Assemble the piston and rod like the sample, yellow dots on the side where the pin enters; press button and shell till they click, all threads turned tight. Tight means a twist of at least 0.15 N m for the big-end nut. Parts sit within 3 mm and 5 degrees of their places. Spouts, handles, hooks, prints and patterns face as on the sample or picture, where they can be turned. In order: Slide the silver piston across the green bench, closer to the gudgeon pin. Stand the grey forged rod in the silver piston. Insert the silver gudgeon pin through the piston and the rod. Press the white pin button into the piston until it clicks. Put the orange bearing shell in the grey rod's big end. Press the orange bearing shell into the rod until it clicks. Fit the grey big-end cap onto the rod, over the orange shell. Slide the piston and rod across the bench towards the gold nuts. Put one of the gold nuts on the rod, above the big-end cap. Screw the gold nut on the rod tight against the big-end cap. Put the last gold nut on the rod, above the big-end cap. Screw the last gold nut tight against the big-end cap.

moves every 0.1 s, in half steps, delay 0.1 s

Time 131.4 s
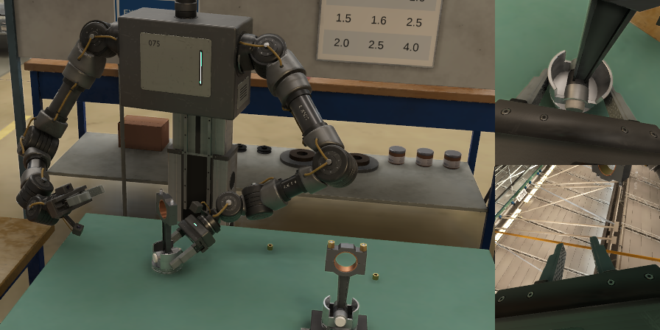C522 R412688664575452455552501586039e349695760 L456734662425552459452500588080e566672680

hold
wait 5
L501500502500500500526
hold
hold
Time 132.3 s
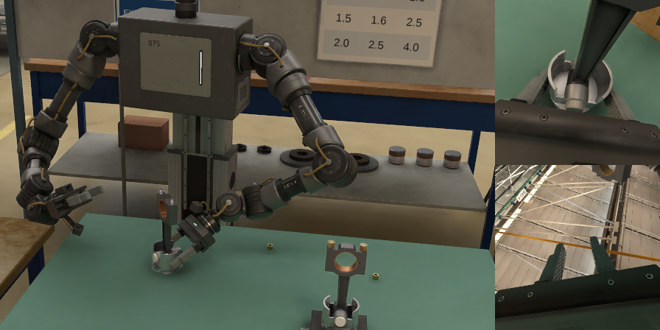C522 R412688664575452455552501586039e349695760 L456734663425551459452500588092e566672680

L500500500
hold
hold
hold
hold
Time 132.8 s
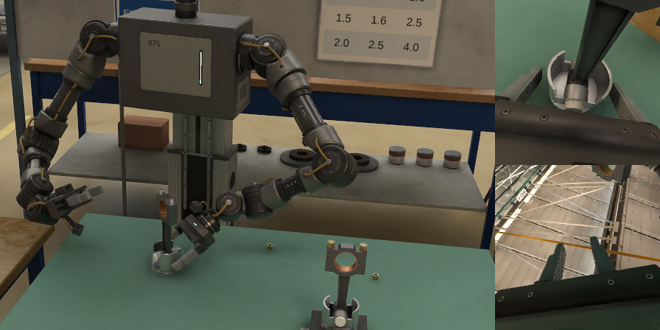C522 R412688664575452455552501586039e349695760 L456734663425552459452500588106e566672680

R503502501494502507500 L506498504
R506506500486504514500 L514496508
R514512499475508525500 L525486514
R521516498466510535500 L535476519
